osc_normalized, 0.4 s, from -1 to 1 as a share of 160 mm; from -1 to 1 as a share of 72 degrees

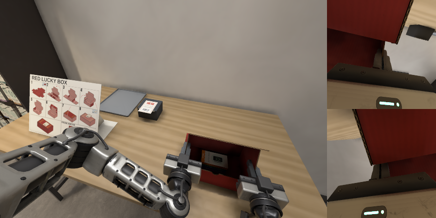R 470 -198 105, 100 -2 -10, 2 100 -1, 2. L 472 27 126, 100 -3 -8, 3 100 0, 2. Base. Camera 124 23 544, 78 21 -59, 26 -97 0

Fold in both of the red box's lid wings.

[0.000, 0.000, 0.000, 0.000, 0.000, 0.000, 0.97, -0.157, 0.004, -0.021, -0.006, 0.001, 0.002, 0.70, 0.000, 0.000, 0.000]
